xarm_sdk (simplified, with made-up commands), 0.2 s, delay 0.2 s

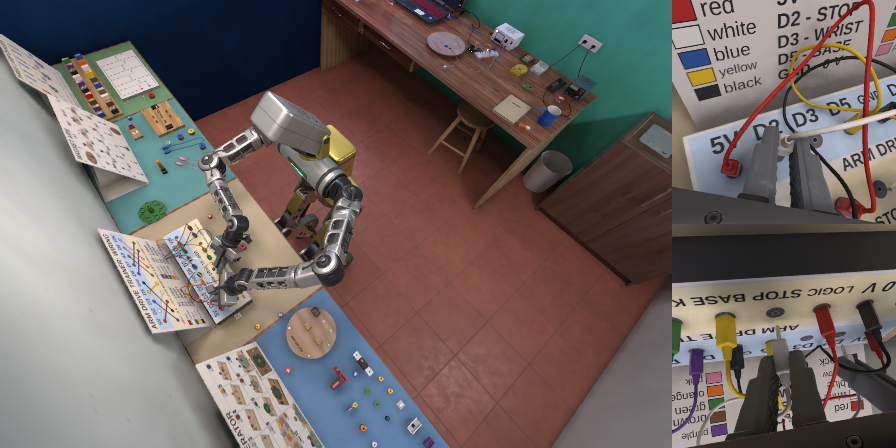R 548 66 94, 70 16 -70, -23 97 0, 11. L 614 149 87, 58 -36 -73, -53 -85 0, 11. Base. Camera 529 603 1245, -35 -31 -88, -76 65 8
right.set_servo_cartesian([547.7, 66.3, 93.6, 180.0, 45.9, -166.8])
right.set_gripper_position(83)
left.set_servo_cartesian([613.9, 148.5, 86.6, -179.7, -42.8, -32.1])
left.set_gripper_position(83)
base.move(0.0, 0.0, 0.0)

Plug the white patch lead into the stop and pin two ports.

right.set_servo_cartesian([547.3, 67.1, 80.8, 180.0, 45.9, -166.8])
right.set_gripper_position(0)
left.set_servo_cartesian([614.8, 148.5, 73.4, -180.3, -43.0, -31.2])
left.set_gripper_position(0)
